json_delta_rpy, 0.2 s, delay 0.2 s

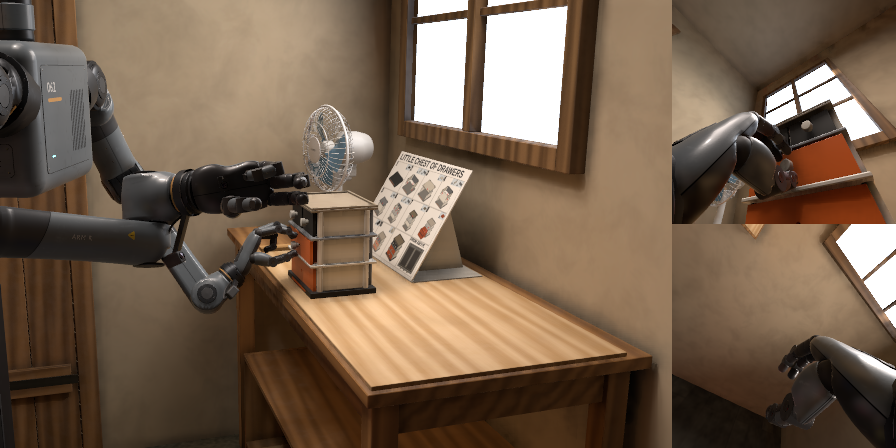R 518 -357 1098, 52 -84 12, 83 53 15, 50, tips 17 14 124, 27 80 125, 6 80 125, -13 40 67. L 495 350 863, 96 29 -1, 8 -29 -95, 24, tips 17 -26 123, 25 -67 124, 6 -67 125, -13 -40 67. Base. Camera 590 -1274 1262, 1 98 -21, 100 0 1

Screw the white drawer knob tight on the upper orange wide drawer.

{"left": {"grip": 0.15, "thumb": {"thumb_x": 0.0, "thumb_y": 2.2, "thumb_z": 0.0}, "index": {"index_x": -0.2, "index_y": 2.9, "index_z": 0.0}, "middle": {"middle_x": 0.0, "middle_y": 2.7, "middle_z": 0.1}}}
